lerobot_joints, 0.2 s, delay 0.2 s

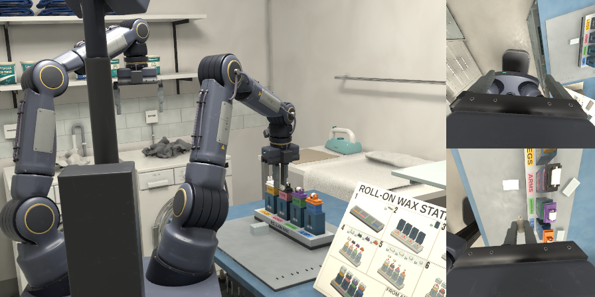R joints -20 20 -67 94 7 63 -67, 380 -469 200, 5 2 -100, 35 -94 0, 15. L joints -50 34 2 49 -14 113 48, 374 -55 457, 0 0 -100, 0 -100 0, 110. Torso joints 577. Base. Camera -1096 -148 622, 98 -10 -20, -11 -99 -4
{"right_j1.pos": -19.8, "right_j2.pos": 19.8, "right_j3.pos": -66.9, "right_j4.pos": 93.7, "right_j5.pos": 7.4, "right_j6.pos": 62.6, "right_j7.pos": -66.5, "right_grip.pos": 13, "left_j1.pos": -50.5, "left_j2.pos": 33.9, "left_j3.pos": 1.7, "left_j4.pos": 49.0, "left_j5.pos": -14.3, "left_j6.pos": 112.6, "left_j7.pos": 48.2, "left_grip.pos": 100, "t1.pos": 577.0, "forward.pos": 0.0, "left.pos": 0.0, "turn_left.pos": 0.0}

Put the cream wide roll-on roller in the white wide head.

{"right_j1.pos": -8.4, "right_j2.pos": 33.2, "right_j3.pos": -58.7, "right_j4.pos": 71.8, "right_j5.pos": 18.3, "right_j6.pos": 73.1, "right_j7.pos": -65.4, "right_grip.pos": 11, "left_j1.pos": -50.5, "left_j2.pos": 33.9, "left_j3.pos": 1.7, "left_j4.pos": 48.9, "left_j5.pos": -14.3, "left_j6.pos": 112.7, "left_j7.pos": 48.3, "left_grip.pos": 100, "t1.pos": 576.4, "forward.pos": 0.2, "left.pos": 0.0, "turn_left.pos": 0.0}
